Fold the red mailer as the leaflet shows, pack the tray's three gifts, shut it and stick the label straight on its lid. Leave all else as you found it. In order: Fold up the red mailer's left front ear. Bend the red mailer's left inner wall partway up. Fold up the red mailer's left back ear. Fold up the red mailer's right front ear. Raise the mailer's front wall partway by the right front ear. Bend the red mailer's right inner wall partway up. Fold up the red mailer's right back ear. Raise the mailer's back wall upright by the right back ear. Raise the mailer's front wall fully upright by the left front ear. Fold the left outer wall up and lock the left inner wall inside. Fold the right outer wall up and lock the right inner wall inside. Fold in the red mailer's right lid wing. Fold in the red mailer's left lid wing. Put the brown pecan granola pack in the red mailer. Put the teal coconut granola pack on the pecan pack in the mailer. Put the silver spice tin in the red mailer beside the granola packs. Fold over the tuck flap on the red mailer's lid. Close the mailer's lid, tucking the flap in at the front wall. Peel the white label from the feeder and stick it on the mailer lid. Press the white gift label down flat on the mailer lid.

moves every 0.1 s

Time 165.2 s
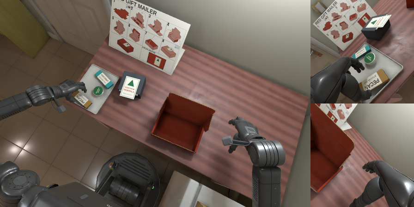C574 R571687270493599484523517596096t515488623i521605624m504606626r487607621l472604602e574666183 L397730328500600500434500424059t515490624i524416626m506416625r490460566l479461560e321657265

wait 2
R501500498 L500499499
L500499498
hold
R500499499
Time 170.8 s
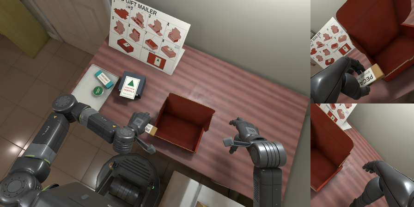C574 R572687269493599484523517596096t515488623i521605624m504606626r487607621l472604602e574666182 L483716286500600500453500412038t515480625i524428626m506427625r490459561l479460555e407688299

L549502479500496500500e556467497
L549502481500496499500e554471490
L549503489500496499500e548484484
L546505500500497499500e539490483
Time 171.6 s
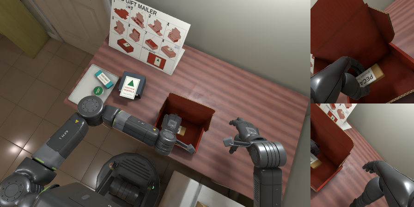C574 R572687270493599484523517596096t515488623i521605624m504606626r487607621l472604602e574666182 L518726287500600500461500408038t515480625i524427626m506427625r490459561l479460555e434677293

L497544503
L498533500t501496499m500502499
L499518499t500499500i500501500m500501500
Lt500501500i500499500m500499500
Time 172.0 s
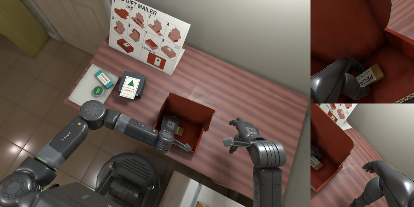C574 R572687269493599484523517596096t515488623i521605624m504606626r487607621l472604602e574666182 L518741287500600500461500408038t516481625i524427626m506427625r490459561l479460555e433685291

L498499500500500500500t500501500m500498500
Lt500502500i500498500m500498500
Lt500502500i500497500m500497500
Lt500505500i500494500m500495500r500500501
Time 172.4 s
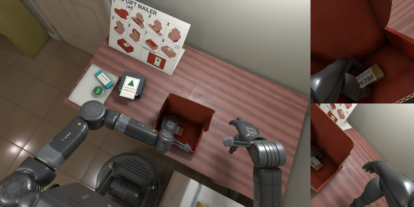C574 R572687269493599484523517596096t515488623i521605624m504606626r487607621l472604602e574666182 L518741288500600500461500408043t516483625i524425626m506425625r490459561l479460555e433685291

Lt500505500i500493500m500494500r500500502l500500502
Ll500501503
Li500498500r500500502
Lr500500502l501501502
Lr500500502
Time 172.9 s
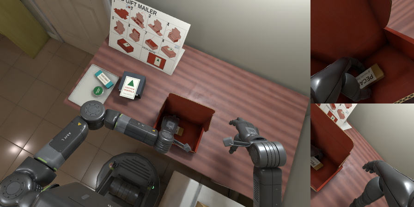C574 R572687269493599484523517596096t515488623i521605624m504606626r487607621l472604602e574666182 L518741287500600500461500408054t515487625i524419626m506419625r490459564l478461558e433685291

Lr500500502l500500501
Ll500500501
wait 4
L498499499
hold
hold
L498499500
hold
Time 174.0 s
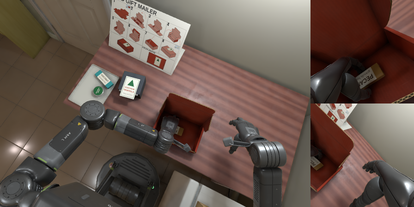C574 R572687269493599484523517596096t515488623i521605624m504606626r487607621l472604602e574666182 L518741287500600500461500408054t515488625i524419626m506419625r490459566l479461560e432685291

hold
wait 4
L498483499
L498466497t500498500i500502500m500502500
L496453494t500495500r500500499l500500499e503477507
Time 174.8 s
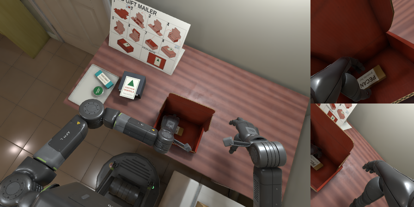C574 R572687269493599484523517596096t515488623i521605624m504606626r487607621l472604602e574666182 L517735287500600500461500408053t515487625i524419626m506419625r490459566l479461560e432683292

L492450489500501500500t500498500r500501500l501500500e502475507
L484456477500503500500e498481507
L473469468500505500500r500500501e493489507
L459482480500505500500
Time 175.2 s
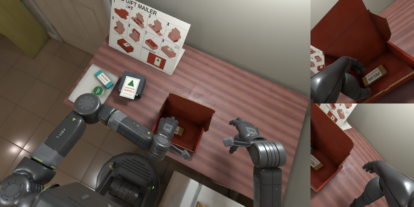C574 R572688269493599484523517596096t515488623i521605624m504606626r487607621l472604602e574666182 L511718279500600500457500410050t516485625i524420626m506421625r490460566l479461559e431675296

L449489499500505501500
L444495514499505501500
L444498520499506500500e439497518
L447499525500506500500e436494514
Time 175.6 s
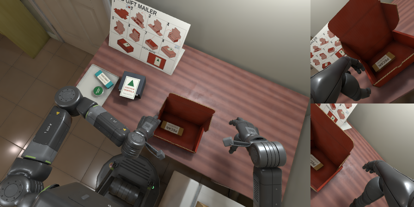C574 R572687270493599484523517596096t515488623i521605624m504606626r487607621l472604602e574666182 L490715282501600500450500413050t516485625i524420626m506421625r490460566l479461560e410674303

L450498529500505501500e436493508
L456498535500505501500e435493503
L460498541500505500500e436492497
L464499545500505500500e441491493
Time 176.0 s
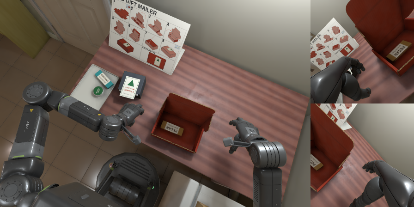C574 R572687269493599484523517596096t515488623i521605624m504606626r487607621l472604602e574666182 L473715295500600500444500417050t516485625i524420626m506421625r490460566l479461560e383671305

L466499547500505500500
L467499549500505500500
L467499547500505500500
L467498546500505500500
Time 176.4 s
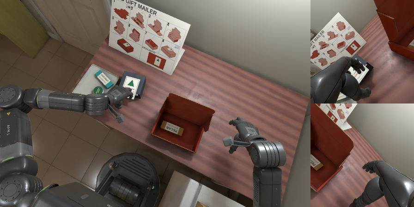C574 R572687269493599484523517596096t515488623i521605624m504606626r487607621l472604602e574666182 L459715315500600500438500421050t516485625i524420626m506421625r490460566l479461560e363668301

L466498547500505500500
L466499546500505500500
L465499547501506500500
L465501545501506500500e485494492
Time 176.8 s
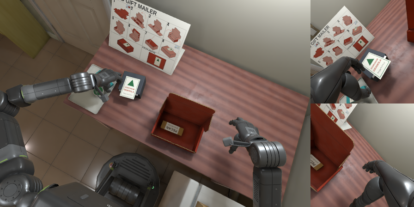C574 R572687269493599484523517596096t515488623i521605624m504606626r487607621l472604602e574666182 L444714337500600500432499427050t516485625i524420626m506421625r490460566l479461560e352666296

L465506543501505500500e488497493
L465516538501504500500e491502494
L467528530e492505494
L472533519500501500500e494507495
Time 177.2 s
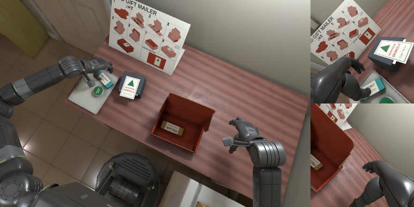C574 R572687270493599484523517596096t515488623i521605624m504606626r487607621l472604602e574666182 L432719352500600500428500431050t516485625i524420626m506421625r490460566l479461560e348666293

L479530510e496508496
L489518504e498507497
L496507500
hold
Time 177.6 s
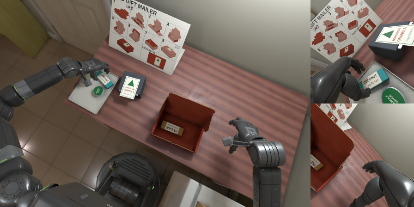C574 R572687270493599484523517596096t515488623i521605624m504606626r487607621l472604602e574666182 L424730357500600500427500431050t516485625i524420626m506421625r490460566l479461560e347669292

hold
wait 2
L500498499
R498498499 L501498499
hold
